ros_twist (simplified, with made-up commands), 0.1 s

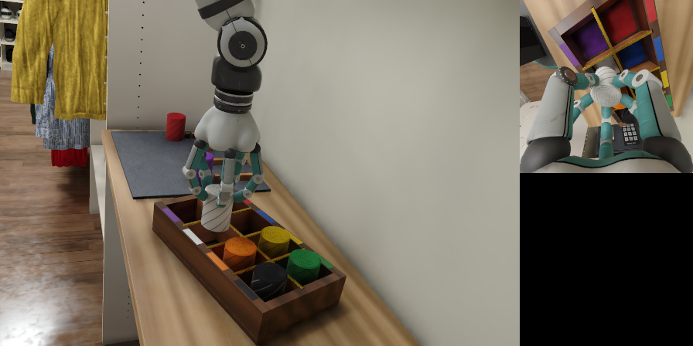R 541 -98 143, 0 1 -100, 49 -87 -1, 45, tips 0 -31 146, 27 -8 145, 18 25 145, -18 24 145, -28 -9 146. Base. Camera 358 -755 503, 32 85 -42, 95 -28 16

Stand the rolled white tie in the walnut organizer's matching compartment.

twist: {linear: {x: 0.000, y: 0.000, z: 0.000}, angular: {x: 0.00, y: 0.00, z: 0.00}}
gripper: {position: 0.031}
thumb: {thumb_x: 0.000, thumb_y: 0.000, thumb_z: 0.000}
index: {index_x: 0.000, index_y: 0.000, index_z: 0.000}
middle: {middle_x: 0.000, middle_y: 0.000, middle_z: 0.000}
ring: {ring_x: 0.000, ring_y: 0.000, ring_z: 0.000}
little: {little_x: 0.000, little_y: 0.000, little_z: 0.000}
cmd_vel: {linear: {x: 0.000, y: 0.000}, angular: {z: 0.00}}
